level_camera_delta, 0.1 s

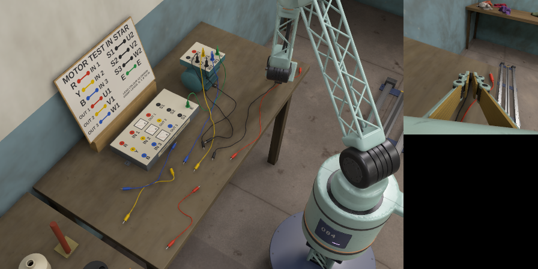R 372 1451 1538, 23 64 73, 95 0 -30, 9. Base. Camera 2281, 0 78 62, 100 1 0

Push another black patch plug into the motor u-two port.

R490475497500500500491
